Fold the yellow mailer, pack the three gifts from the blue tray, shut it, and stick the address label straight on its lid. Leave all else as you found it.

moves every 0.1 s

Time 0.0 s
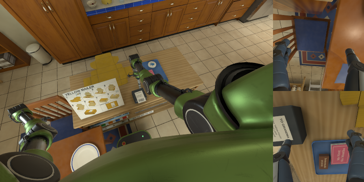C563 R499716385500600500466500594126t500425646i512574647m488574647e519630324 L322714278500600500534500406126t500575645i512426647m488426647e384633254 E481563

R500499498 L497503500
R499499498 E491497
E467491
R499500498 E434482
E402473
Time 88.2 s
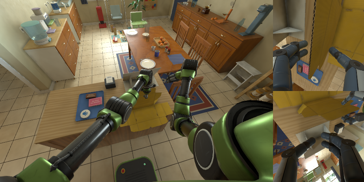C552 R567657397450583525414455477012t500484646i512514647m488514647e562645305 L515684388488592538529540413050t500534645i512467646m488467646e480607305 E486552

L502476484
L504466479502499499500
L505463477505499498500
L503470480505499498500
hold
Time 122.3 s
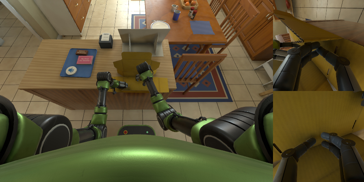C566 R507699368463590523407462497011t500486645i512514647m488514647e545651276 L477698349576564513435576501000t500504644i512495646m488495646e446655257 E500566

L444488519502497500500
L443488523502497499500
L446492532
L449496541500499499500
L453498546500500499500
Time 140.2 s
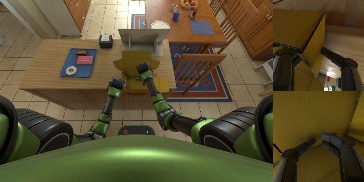C566 R507699368463590523407462497011t500486645i512514647m488514647e545651276 L471696355531584545405528515017t500512640i512477645m488480645e445656246 E500566

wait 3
L499501499
Rt500471505 L499500499
hold
hold
L498500499
hold
hold
L498499499
L498498499
L498497499t500485493i500518494m500518494
L499498499500501500500
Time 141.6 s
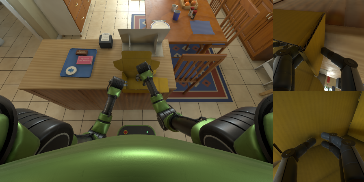C566 R507699368463590523407462497011t500486645i512514647m488514647e545651276 L471695355531584544405527515016t500513641i512477646m488481645e445656246 E500566

Lt500484493i500518494m500518494
L498498499
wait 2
L498501499t500488495i500514496m500514496
L499504499500500499500t500496499i500505499m500505499
Rt500470505 L499505499499499493500t500501500i500499500m500499500
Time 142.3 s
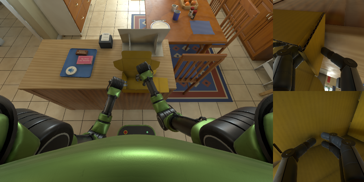C566 R507699368463590523407462497011t500486645i512514647m488514647e545651276 L471695355531584545405527515017t500513642i512477646m488481646e445656246 E500566

L500506499497497486500t500502500i500498500m500498500
L501507500496496480500t500503500i500497500m500498500
L502506500496496478500t500504500i500497499m500497499
L502505501497496478500t500512502i500494499m500495499
L503505500497496480500t500515503i500495500m500495500
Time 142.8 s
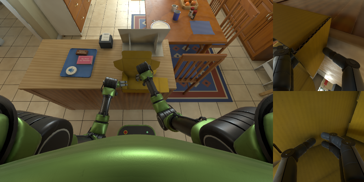C566 R507699368463590523407462497012t500485645i512514647m488514647e545651276 L472697355550574544415552509030t500520642i512472646m488473646e446655244 E500566

Rt500471505 L504506500499495491500t500515503m500496500
L506507500500494503500t500506502
Rt500472505 L507508500501495514500m500499500
L507509500500497517500m500501501
L506507500500499513500t500503501m500499500
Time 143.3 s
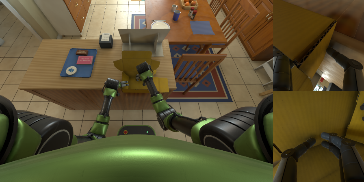C566 R507699368463590523407462497012t500485645i512514647m488514647e546651276 L474698355545576548413549503041t500527644i512468646m488468646e445656244 E500566

Lt500500501i500504500m500503500
L503506500499500502500t500496500i500507499m500505499
Lm500505499
Lm500504499
Lt500499501i500502500m500502500
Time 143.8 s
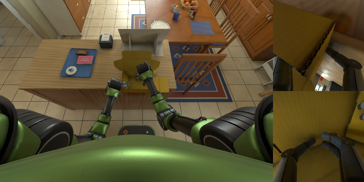C566 R507699368463590523407462497012t500485645i512514647m488514647e546651276 L474699355539578548410543503035t500524644i512472646m488472646e446656245 E500566

Li500501500m500501500
Rt500473506 L503505500499502502500t500492498i500507499m500506499
L502506500499504505500t500483494i500514496m500514496
L501506501500506507500t500477491i500518495m500518495
Rt500473505 L501504501500506507500i500513496m500513496
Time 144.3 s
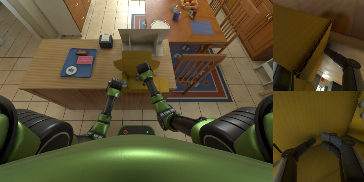C566 R507699368463590523407463497011t500485645i512514647m488514647e546651276 L473700355537580547408539506023t500520642i512479644m488479644e446656245 E500566

L500503500500506506500t500478492i500513497m500514497
L500502500500506505500i500515496m500514496
L499502500500506504500m500515496
L498501500500506503500i500517495
Rt500472505 L497500500501504504500
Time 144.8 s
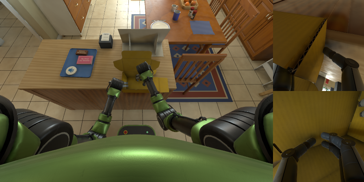C566 R507699368463590523407462497011t500486645i512514647m488514647e545651276 L472700355536582544407533513022t500517643i512477646m488479645e445656246 E500566

L497498500501502506500
L497497500501501506500t500482492i500519493m500516495
L497497500
L496496500
L497495500i500521492
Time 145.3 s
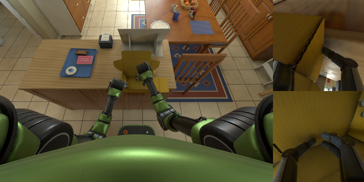C566 R507699368462590523408462497011t500486645i512514647m488514647e545651276 L471699355532584544405528515020t500515642i512476646m488479645e445656246 E500566

Lt500482492i500523492m500519494
hold
Lt500483492m500516494
Lt500482492i500516494m500515494
L500496500t500483493i500511497m500511496
